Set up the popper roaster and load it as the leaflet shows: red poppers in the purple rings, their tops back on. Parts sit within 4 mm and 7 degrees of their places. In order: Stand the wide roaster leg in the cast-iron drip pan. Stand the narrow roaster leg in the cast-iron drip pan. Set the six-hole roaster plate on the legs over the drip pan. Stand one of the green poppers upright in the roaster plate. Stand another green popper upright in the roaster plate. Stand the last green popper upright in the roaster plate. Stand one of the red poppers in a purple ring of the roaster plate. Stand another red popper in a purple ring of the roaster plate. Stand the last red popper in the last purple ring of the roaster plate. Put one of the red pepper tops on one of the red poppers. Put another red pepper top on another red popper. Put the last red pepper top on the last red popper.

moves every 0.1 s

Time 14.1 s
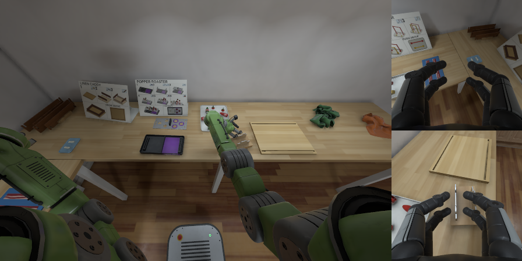C550 R569668392574564521527500404024t518480646i518520647m482520647r482480647e538611305 L325607317424558531538500593040t518528647i518472647m482472647r482528647e423615260

R497518498500499500500
R497526498
R497527499
R498526499
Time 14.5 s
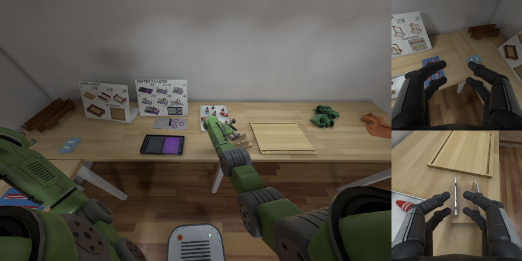C550 R568677392574564521527500404024t518480646i518520647m482520647r482480647e537613307 L325607317424558531538500593040t518528647i518472647m482472647r482528647e423615260

R499524499e498508505
R500521498e499510503 Le501497501
R501516498
R501507499
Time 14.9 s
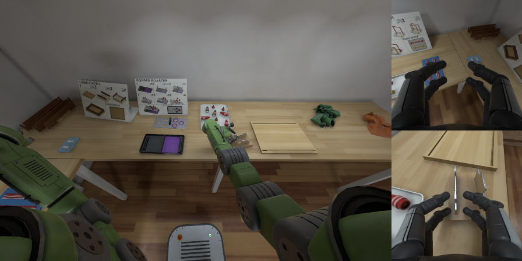C550 R567684391574564521527500404024t518480646i518520647m482520647r482480647e536614308 L325605317424557531538500593040t518528647i518472647m482472647r482528647e424613260

hold
hold
R501499499
hold
Rt500502500i500497500m500497500r500503500
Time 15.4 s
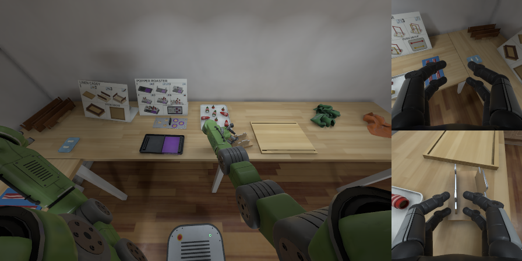C550 R567685392574564521528500404024t518480646i518520647m482520647r482480647e536614309 L325605317424558531538500593040t518528647i518472647m482472647r482528647e424613260

Rt500504500i500495500m500495500r500505500
Rt500504500i500495500m500495500r500505500
Rt500504500i500495500m500495500r500505500
Rt500504500i500495500m500495500r500505500
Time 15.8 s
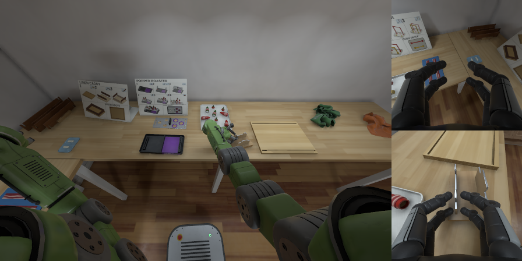C550 R567685392574564521528500404013t518485646i518514647m482514647r482486647e536614309 L325605317424558531538500593040t518528647i518472647m482472647r482528647e424613260

Rt500504500i500495500m500495500r500505500
Rt500504500i500495500m500495500r500505500
Rt500504500i500495500m500495500r500505500
Rt500504501i500495500m500495500r500506500
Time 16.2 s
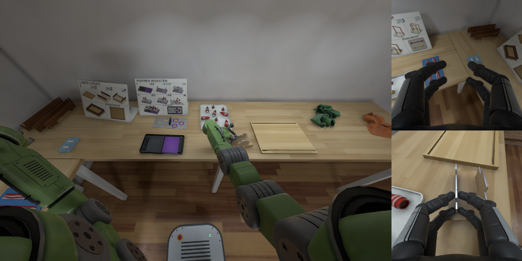C550 R567685392574564521528500404002t518490646i518509647m482509647r482490647e536614309 L325605317424558531538500593040t518528647i518472647m482472647r482528647e424613260

Rt500504501i500495500m500495500r500501500
Rt500505498i500491496m500491496r500510496
Rt500517490i500473484m500473484r500528484
Rt500528480i500460469m500460469r500541469
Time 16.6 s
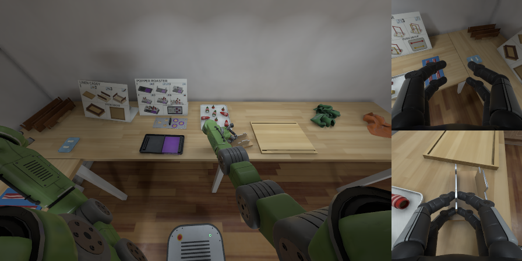C550 R567685392574564521528500404000t518493646i518506646m482506646r482492647e536614309 L325605317424558531538500593040t518528647i518472647m482472647r482528647e424613260

Rt500531478i500457465m500458465r500545464
hold
Rt500529480r500543465
R501497498
R501488498
R501479498
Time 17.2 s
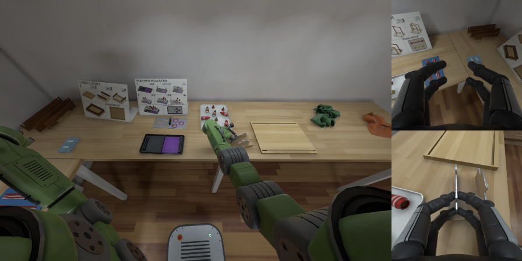C550 R567684391574564521528500404000t518493645i518506646m482506646r482493646e536614308 L325605317424558531538500593040t518528647i518472647m482472647r482528647e424613259

R500471498
R498469498500499500500
R490472496500496500500
R479478493500492500500e495507480
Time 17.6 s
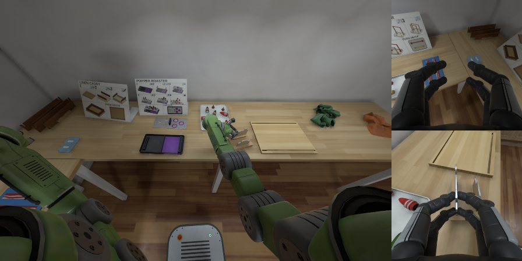C550 R565672391573565523530500405000t518493645i518506646m482506646r482493646e536613303 L325605317424558531538500593040t518528647i518472647m482472647r482528647e424613260

R464487489500486499500
R453496487500482499500
R447501485500480499500
R446501485500479500500
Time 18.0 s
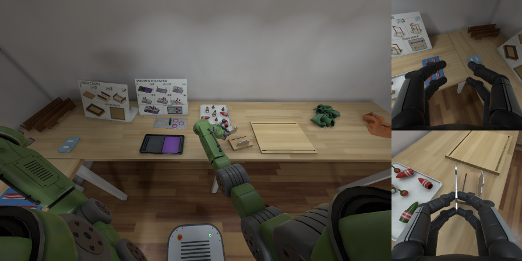C550 R547669387566564539551500414000t518493645i518506646m482506646r482493646e533620290 L325605317424558531538500593040t518528647i518472647m482472647r482528647e424613260

R445502485500478500500
R446502486500479500500
R446502486500479500500
R445501486501478500500
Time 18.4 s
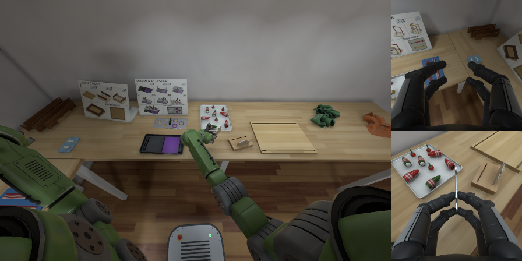C550 R524670382551564557575500434000t518493645i518506646m482506646r482493646e530624279 L325605317424558531538500593040t518528647i518472647m482472647r482528647e424613260

R445502486501478501500
R445501486500478501500
R446501486500478500500
R445501486500478500500
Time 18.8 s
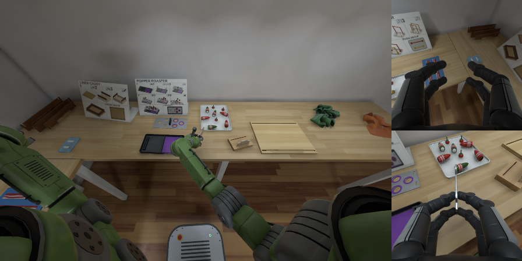C550 R503671378534564569590500456000t518493645i518506646m482506646r482493646e528626272 L325605317424558531538500593040t518528647i518472647m482472647r482528647e424613260

R446502486500479501500
R448502487500479501500
R455507489500481501500
R465511491500485501500
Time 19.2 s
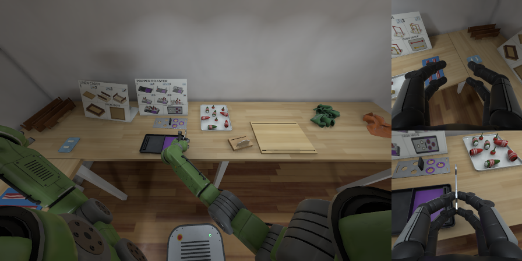C550 R479672372510564576599500487000t518493645i518506646m482506646r482493646e526627269 L326606317424558531538500593040t518528647i518472647m482472647r482528647e424613260

R479515494500491501500
R491515497
R499510499
R501503500500499500500
